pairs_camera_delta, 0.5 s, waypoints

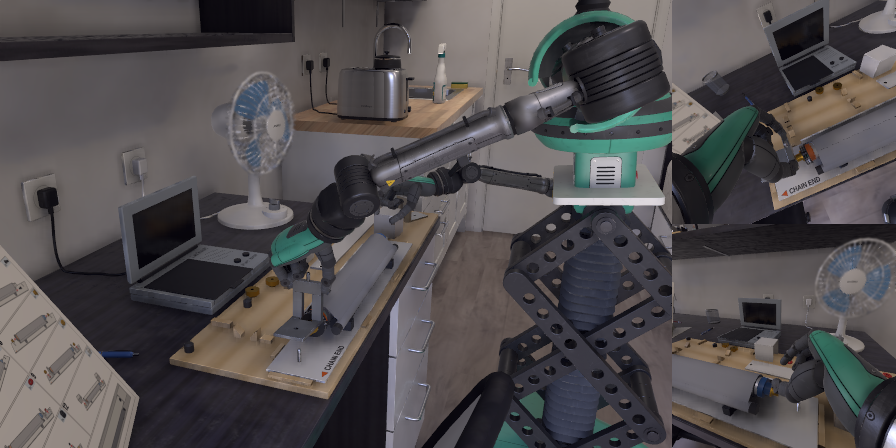R 113 -22 1296, -54 80 -27, -84 -51 17, 13, tips 15 27 124, 15 67 126, 6 44 74, -10 40 66, -22 39 60. L -44 92 882, 12 81 57, 94 10 -33, 28, tips 15 -18 125, 15 -75 125, 7 -45 63, -11 -43 56, -22 -41 51. Base. Camera 511, 0 -94 -33

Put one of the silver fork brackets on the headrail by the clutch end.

R: position x=+0 y=+0 z=+0 grip=-1 thumb thumb_x=+0 thumb_y=+0 thumb_z=+0 index index_x=+0 index_y=+0 index_z=+0 middle middle_x=+0 middle_y=-1 middle_z=+0 ring ring_x=+0 ring_y=+0 ring_z=+0 little little_x=+0 little_y=+0 little_z=+0 | L: position x=-2 y=+22 z=+6 rotation rx=+5.3 ry=+0.3 rz=-1.1 grip=-16 thumb thumb_x=+1 thumb_y=-17 thumb_z=-3 index index_x=+2 index_y=+16 index_z=-3 middle middle_x=+0 middle_y=+1 middle_z=+0 ring ring_x=+1 ring_y=+1 ring_z=-1 little little_x=+1 little_y=+1 little_z=+0 | base forward=+0 left=+0 turn_left=+0.0
